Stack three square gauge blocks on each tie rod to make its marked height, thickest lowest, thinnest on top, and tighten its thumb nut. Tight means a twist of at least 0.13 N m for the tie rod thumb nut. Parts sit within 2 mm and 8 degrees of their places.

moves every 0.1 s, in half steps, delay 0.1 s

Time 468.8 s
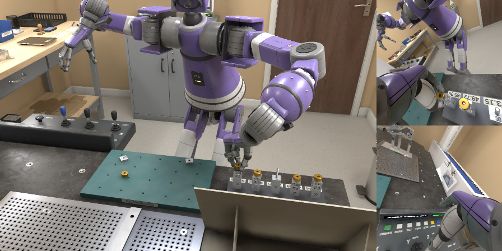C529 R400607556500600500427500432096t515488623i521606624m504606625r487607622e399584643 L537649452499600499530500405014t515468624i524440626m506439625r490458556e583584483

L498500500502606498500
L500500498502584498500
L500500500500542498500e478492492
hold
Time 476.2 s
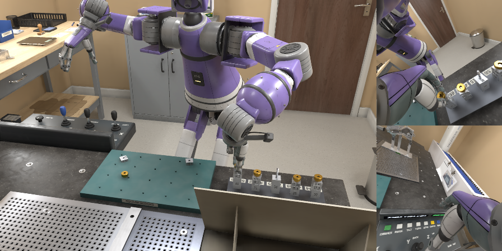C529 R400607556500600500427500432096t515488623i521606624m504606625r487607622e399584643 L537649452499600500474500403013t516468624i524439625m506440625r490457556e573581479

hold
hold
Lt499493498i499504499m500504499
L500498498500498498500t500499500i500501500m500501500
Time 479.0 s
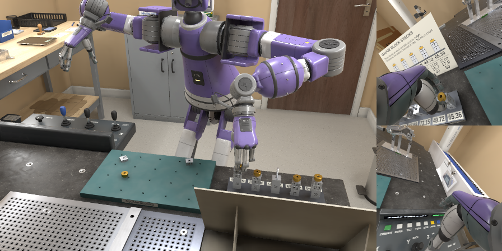C529 R400607556500600500427500432096t515488623i521606624m504606625r487607622e399584643 L537648452498600500477499597028t515474624i524432625m506432625r490459566e601583495

L502498500499396496500
L500500502501422496500e431486455
L500500502502462498500
hold
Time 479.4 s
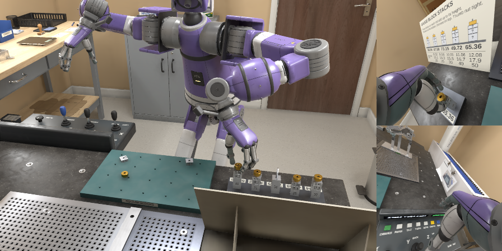C529 R400607556500600500427500432096t515488623i521606624m504606625r487607622e399584642 L537648452499600499424500564028t515474624i524432625m506432625r490459566e588581486

L500500500502498500500
hold
hold
Lt500496500i500505500m500504500
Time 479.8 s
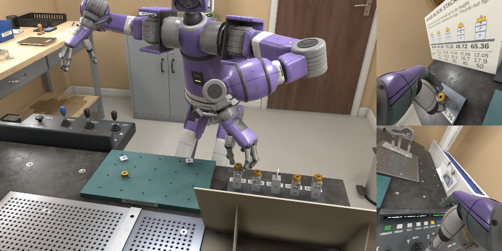C529 R400607556500600500427500432096t515488623i521606624m504606625r487607622e399584643 L537648452499600500422500563028t515474624i524432625m506432625r490459566e588580486

L500502502500502500500
L500502502500504500500i500505500m500504500
L500502500500506500500t500497500i500506500m500504500
L500502500500508500500t500497500i500505500m500504500
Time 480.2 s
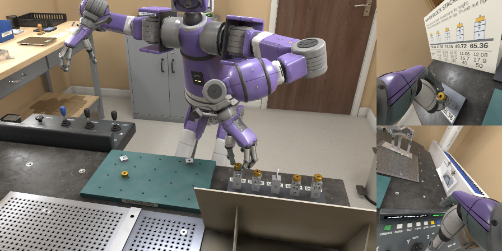C529 R400607556500600500427500432096t515488623i521606624m504606625r487607622e399584643 L537648452499600500423500564020t515471624i524437626m506436625r490459566e588581486

L500502500500514500500t500502500i500506499m500504500
L500500500500550500500i500501499m500502500
L500500500500588500500t500489497i499507498m500504498r500500499
L500500502500606500500t502477493i498512496m500509496r500500497
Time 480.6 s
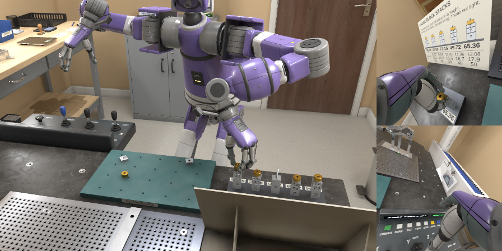C529 R400607556500600500427500432096t515488623i521606624m504606625r487607622e399584643 L537649452500600500445500583018t515472624i524440625m506439625r490459566e597582491

L500500502500608500500t503469488i497516494m499513494
L500500500500606502500r500500497
L500500500500602502500i496517493m500513494r500500497
L500500500500596502500
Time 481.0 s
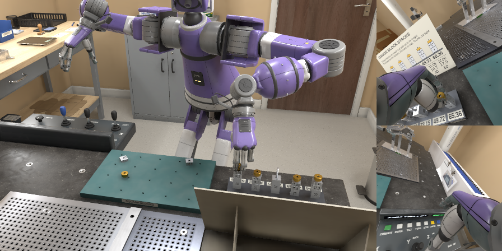C529 R400607556500600500427500432096t515488623i521606624m504606625r487607622e399584643 L537649452501600501521499598012t516468624i524441625m505441624r490459563e612588506

L500500500500586502500m500512494r500500497
L500500500500580502500t502472489r500499497
L500500500500578502500
L502500500500578502500t501472488r500499497
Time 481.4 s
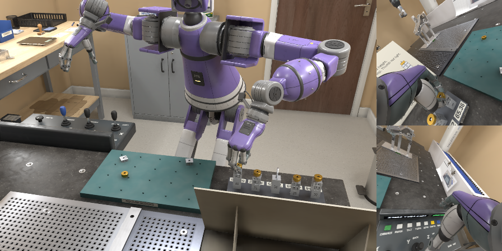C529 R400607556500600500427500432096t515488623i521606624m504606625r487607622e399584643 L537649452501600501576499565012t516468624i523441625m505441624r490459559e614589510

L502500498498580502500
L500500498498586500500
L500500498500592500500r500499499
L500500498500598500500e445480436
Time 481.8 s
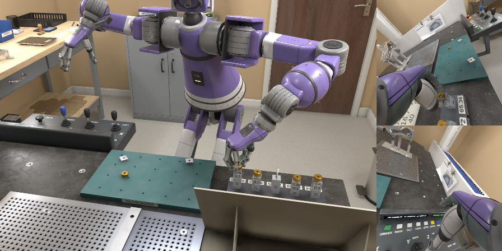C529 R400607556500600500427500432096t515488623i521606624m504606625r487607622e399584643 L537649452501600500600499508012t516468624i523441626m505441624r490458556e609587502

L500498498500606500500
L500498498500610500500
L498500498500608498500t499473489i498519493
L498498498500610498500e410492442
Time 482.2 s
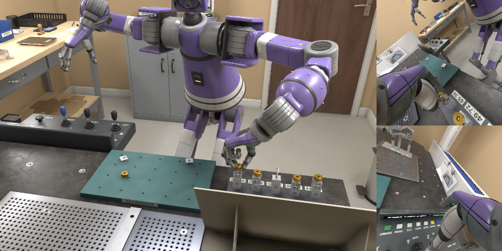C529 R400607556500600500427500432096t515488623i521606624m504606625r487607622e399584642 L537649452499600500575500434012t518467624i523440626m505441624r490457556e593585488

L500498498500606498500
L500498500500568498500
L498498500500526498500
Lt495475489i494516493
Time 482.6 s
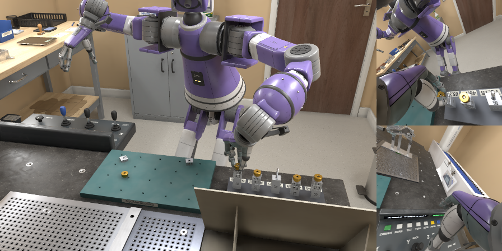C529 R400607556500600500427500432096t515488623i521606624m504606625r487607622e399584642 L537649452499600500525500403009t520466624i527442626m505442624r490457556e582584482

hold
hold
L498498500500530498500t493475489i494518492m501511495
L498498500500558498500e465490487
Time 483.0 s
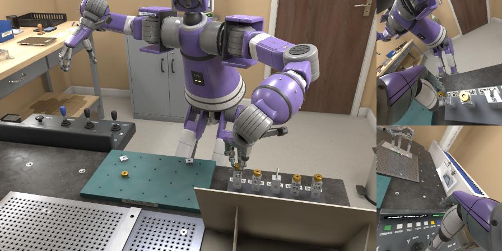C529 R400607556500600500427500432096t515488623i521606624m504606625r487607622e399584643 L537649452500600500521500402009t520466623i526441626m504442624r490457556e580584482

L498498500500564498500
L498498500500562500500
L498498500500540500500t491475489
hold
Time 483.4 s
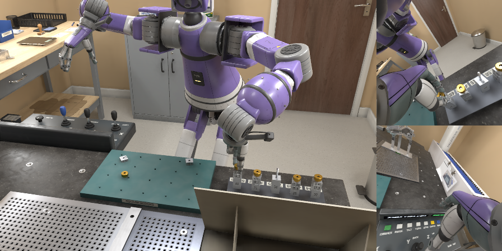C529 R400607556500600500427500432096t515488623i521606624m504606625r487607622e399584642 L537649452500600500477500403010t521466623i523441626m505441625r490457556e574583480

L496498499500504498500t489475489
hold
Lt488475489
hold
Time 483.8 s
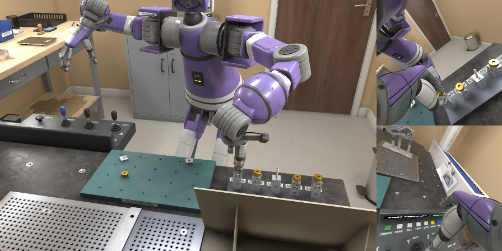C529 R400607556500600500427500432096t515488623i521606624m504606625r487607622e399584642 L537649452500600500475500403010t521466623i523441626m505441625r490457556e574583479

Lt487475489
hold
L498500500500500500500t487475488
hold
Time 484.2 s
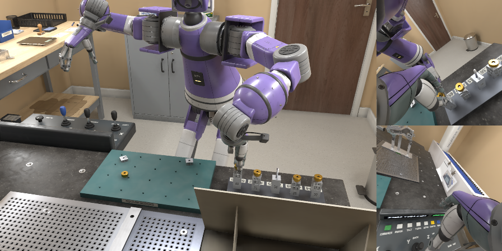C529 R400607556500600500427500432096t515488623i521606624m504606625r487607622e399584643 L537649452500600501475501403010t520467624i523442625m505441625r490457556e574583479

hold
Lt487474488i498516493
Lt489477490i498514494m500510495
Lt495491497i499506498m500504498
L494498499t500501500i499499500m500501500
L492498500498498500500i499498500m500499500
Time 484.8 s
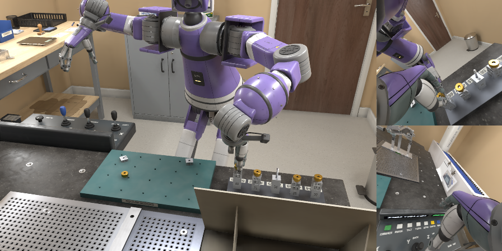C529 R400607556500600500427500432096t515488623i521606624m504606625r487607622e399584643 L537649452500600501475501403011t520467624i523442625m505440625r490457556e574583479

L494498499498492500500t499502500i499499500m500498500
L496498499498460500500t498502500i499499500m500498500
L498500500500422498500t498504500i499497500m500496500
L500500500500404498500t496506500i500494499m500494500r500502505e554502523
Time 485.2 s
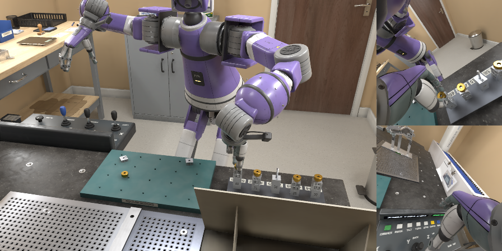C529 R400607556500600500427500432096t515488623i521606624m504606625r487607622e399584643 L536648452500600500496500400018t520470624i523437626m505438625r490457556e578584481

L502500500500398500500t496505500i501493499m501495500r500501505
L502498500500398502500t497502500i501496499r500500506
L502500500500394502500r500501505
L502500500500394500500i500501500r500501505e582500558
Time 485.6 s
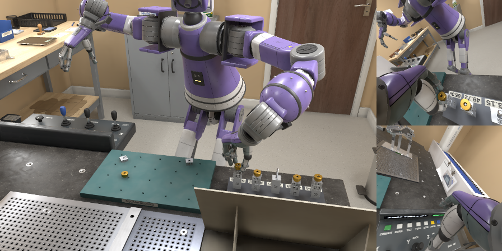C529 R400607556500600500427500432096t515488623i521606624m504606625r487607622e399584643 L536648452501600500568500426028t516475624i523431625m506432625r490458562e594585489

L500498502500402500500
L498498502500432502500
hold
hold
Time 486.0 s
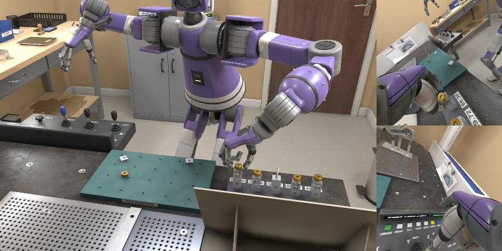C529 R400607556500600500427500432096t515488623i521606624m504606625r487607622e399584643 L536648452500600501597500476028t516475624i523432625m506432625r490459566e604585498

L500502500498500500500
hold
L502500502500500500500
hold
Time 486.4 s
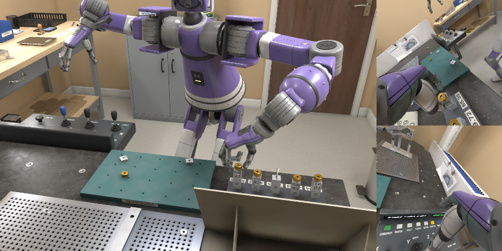C529 R400607556500600500427500432096t515488623i521606624m504606625r487607622e399584643 L536648452500600500597500477028t516475624i523432625m506432625r490459566e605586498

L502500500
L504502501
hold
hold
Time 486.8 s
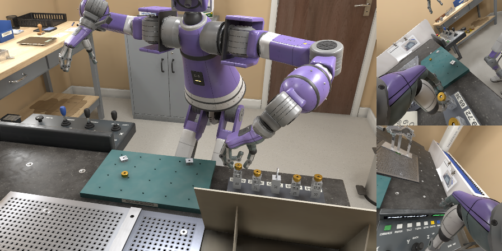C529 R400607556500600500427500432096t515488623i521606624m504606625r487607622e399584643 L537648452500600500597500477028t516475624i523432625m506432625r490459566e605586498

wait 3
Lt499497500i500504500m500504500
L500500500500502500500m500505500
L500500498500504500500t499497500i500504500m500505500
L500500498500506500500t500497500i500504500m500505500
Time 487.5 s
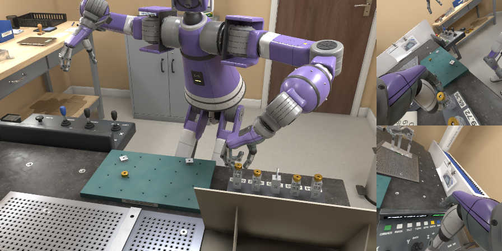C529 R400607556500600500427500432096t515488623i521606624m504606625r487607622e399584643 L537648452500600500597500475021t515472624i523436625m506437625r490459566e605586498

L500500500500506500500t500497500i500504500m500505500
L500502500500512500500t500497500i500504500m500503500
L500502500500544500500t500501500i500501500m500501499
L502502500500572500500t501490497i499505498m500506497r500500499
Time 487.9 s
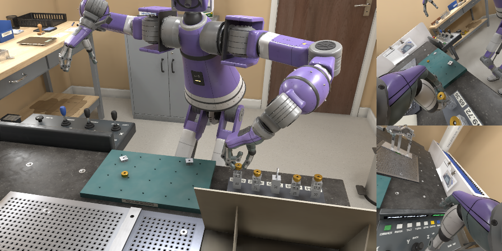C529 R400607556500600500427500432096t515488623i521606624m504606625r487607622e399584643 L537649452500600500591500459017t515471624i524438626m506439626r490459566e601585495

L500500500500552500500t502479493i498510496m499511495r500500497
L500500500500518498500t503471489i498514495m499515493
Lt502476491i498512496m499512495r500500497
Lt501482494i499510497m500509496r500500497
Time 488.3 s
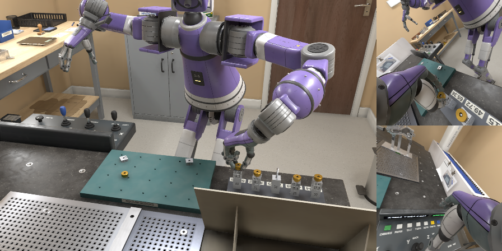C529 R400607556500600500427500432096t515488623i521606624m504606625r487607622e399584643 L537649452500600500579500439012t516467624i524439625m505441625r490459563e596585491

Lt501481493i498511496m500510495
Lt500482494i498510497m500510496r500500497
Lr500499497
Lm500509496
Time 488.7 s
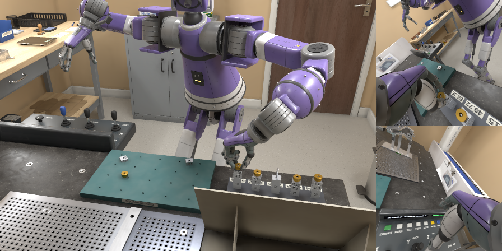C529 R400607556500600500427500432096t515488623i521606624m504606625r487607622e399584643 L537649452500600500579499439013t516468624i523439625m505441625r490459559e596585491

L500500500500504500500i499510496r500499497
L500500500500528500500e475494481
L500500500500552500500
L500500500502562500500t499478492i498511496m500510495r500499499
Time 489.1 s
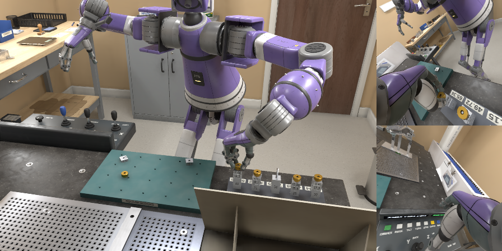C529 R400607556500600500427500432096t515488623i521606624m504606625r487607622e399585642 L537649452500600500565500424012t518468624i524439625m506442625r490458556e592585488

L502500502502562500500t498476490i498514495m500511495
L503498503500540500500t496473488i498516494m500512494e472494485
Lt494474489
Lt492474489m500510494
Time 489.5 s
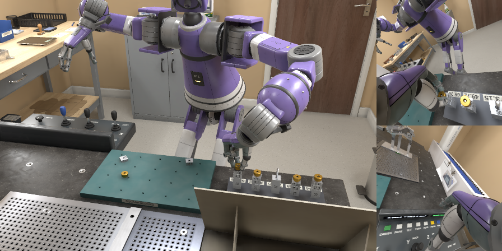C529 R400607556500600500427500432096t515488623i521606624m504606625r487607622e399584642 L536649452500600500541500409011t522467624i524438625m505443625r490457556e585584484

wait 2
Lt495487495i498508497m500505497
L503496503500502498500t501500500i499500500m501500500
Lt500501500i500499500m500499500
Lt500502500i500498500m500498500
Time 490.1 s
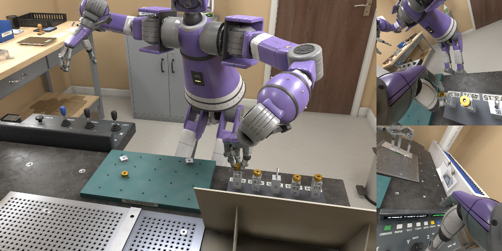C529 R400607556500600500427500432096t515488623i521606624m504606625r487607622e399584643 L536649452500600499540499409013t522468624i525438625m505443625r490457556e585584484

Lt499502500i500498500m500497500
Lt499502500i500497500m500497500
Lt497506500i500495500m501491500r500501504
Lt495505501i499496500m501490500r500502506
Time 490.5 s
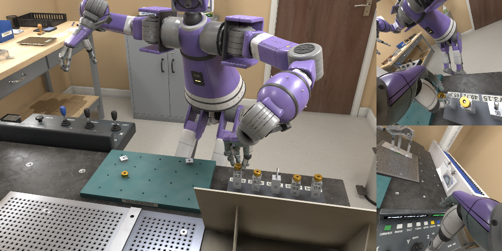C529 R400607556500600500427500432096t515488623i521606624m504606625r487607622e399584643 L537648452500600500540499408019t522471624i525435625m505439625r490457556e585584484

Lm501492500r500503507
Lt496501500m501498500r500501505
Lr500500504
Lr500500503
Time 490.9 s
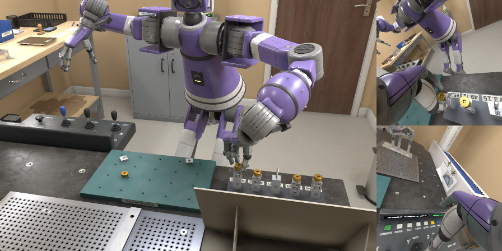C529 R400607556500600500427500432096t515488623i521606624m504606625r487607622e399584643 L537648452501600500540499409029t516475624i524432625m506430625r490460563e585584484

Lt499502500i500498500m500499500
L498490500
L497480503
L486474511500504500500
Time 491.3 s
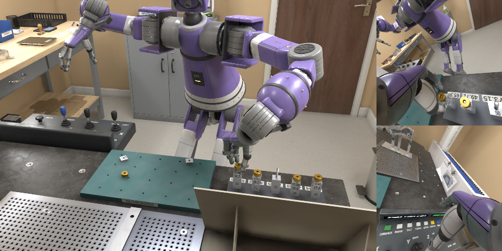C529 R400607556500600500427500432096t515488623i521606624m504606625r487607622e399584643 L537647452501600500540499409032t515476624i524430625m506430625r490460566e586583484

L474474524500508500500
L457488538500510500500
L443508551502514502500e484496491
L433524561502518502500e475500487
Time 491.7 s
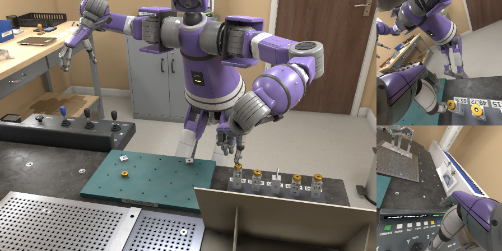C529 R400607556500600500427500432096t515488623i521606624m504606625r487607622e399584642 L529643459500600499534499406032t515477624i524430625m506430625r490460566e584582484

L428534565500520500500e466504485
L426542567500520500500e459512482
L428546565500518502500e453514481
L435546561502516502500e453516483
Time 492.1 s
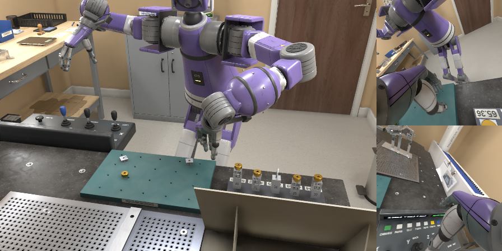C529 R400608556500600500427500432096t515488623i521606624m504606625r487607622e399584642 L514652473501600500520500402032t515477624i524430625m506430625r490460566e575584480

L443538551500514502500e450514484
L457536540500512502500
L471530527500508502500
L485522514
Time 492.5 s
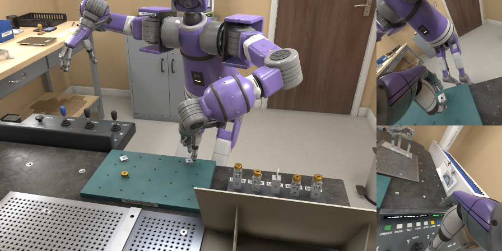C529 R400607556500600500427500432096t515488623i521606624m504606625r487607622e399584642 L503660484500600500510500400032t515477624i524430625m506430625r490460566e566587477

L493514506
L498506502
L500502500
L502500500500502500500
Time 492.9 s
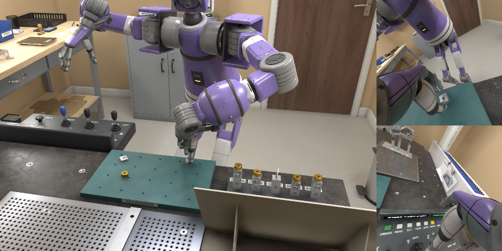C529 R400607556500600500427500432096t515488623i521606624m504606625r487607622e399584642 L501663485500600500509500400032t515477624i524430625m506430625r490460566e565588477

hold
L500500500500500500500
hold
hold
L500510498
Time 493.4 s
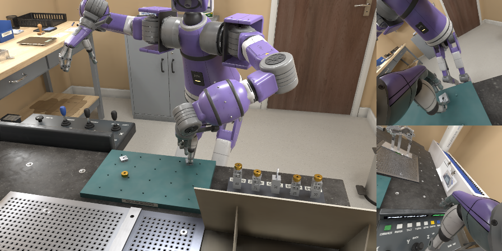C529 R400607556500600500427500432096t515488623i521606624m504606625r487607622e399584643 L501663485500600500509500400032t515477624i524430625m506430625r490460566e565588477

L500520498500498500500
L498522500
L498516500
L500508500
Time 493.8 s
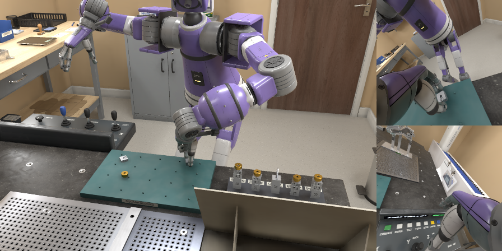C529 R400607556500600500427500432096t515488623i521606624m504606625r487607622e399584643 L501667485500600500510500400032t515477624i524430625m506430625r490460566e564591477

hold
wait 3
L500502500t500495500i500505500m500505500
hold
Lt500495500i500505500m500505500
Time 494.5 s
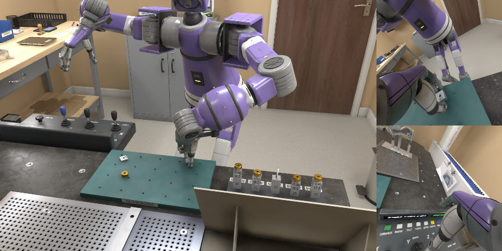C529 R400607556500600500427500432096t515488623i521606624m504606625r487607622e399584643 L501667485500600500510500400028t515475624i524432625m506432625r490460566e564591477

Lt500496500i500505500m500505500
Lt500496500i500505500m500505500
Lt500499500i500501500m500501500
Lt500494498i499502499m500502499r500500499
